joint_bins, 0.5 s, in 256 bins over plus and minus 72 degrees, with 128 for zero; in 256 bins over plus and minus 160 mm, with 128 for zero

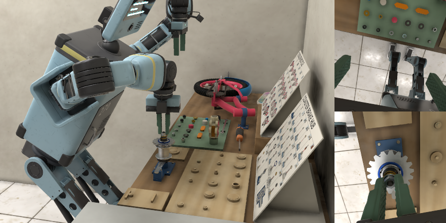R joints 152 49 -110 128 -71 81 158, 391 -195 148, 0 1 -100, 99 12 0, 14. L joints 157 47 -80 113 -49 112 -104, 354 213 354, 0 0 -100, 0 -100 0, 110. Torso joints 364. Base. Camera 715 -1389 627, -24 92 -32, 97 25 -1

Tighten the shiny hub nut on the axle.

128 128 128 128 128 128 131 67 128 128 128 128 128 128 128 255 128 128 128 128
